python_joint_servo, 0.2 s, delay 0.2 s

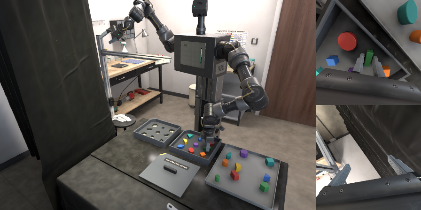R joints 161 32 -147 121 -81 -12 -130, 528 -471 657, 60 -62 -50, 80 44 41, 110. L joints 54 50 -99 109 -61 -33 98, 345 319 37, 0 0 -100, 71 70 0, 25. Torso joints 859. Base. Camera 1201 874 815, -58 -69 -43, -75 66 -4
right.servo_j([2.806, 0.555, -2.560, 2.116, -1.411, -0.209, -2.275])
right.gripper.move(0.110)
left.servo_j([0.942, 0.865, -1.725, 1.910, -1.061, -0.582, 1.704])
left.gripper.move(0.025)
torso.move(0.859)
base.move(0.000, 0.000, 0.000)

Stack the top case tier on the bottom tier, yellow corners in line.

right.servo_j([2.806, 0.556, -2.560, 2.114, -1.410, -0.210, -2.279])
left.servo_j([1.052, 0.865, -1.737, 2.044, -1.196, -0.551, 1.813])
